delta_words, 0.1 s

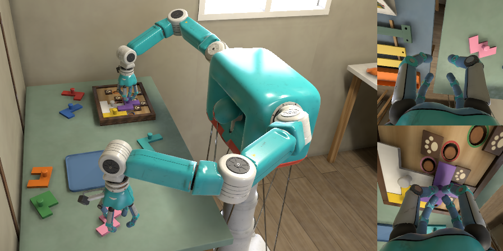R -228 921 1600, 1 100 0, 98 -1 -21, 14, tips 0 -14 121, 13 0 121, 0 13 121, -14 0 121. L -140 815 749, 0 100 -1, -95 0 33, 45, tips 0 29 123, 29 0 123, 0 -29 123, -29 0 123. Base. Camera 993, 3 55 83, 100 -6 0

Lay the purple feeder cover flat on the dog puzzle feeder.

R down 6 away 1 close 14t500513493i480500488m500480488r519500489 L right 0 close 1t500499500i499500500m500500500r500500500 B500500500
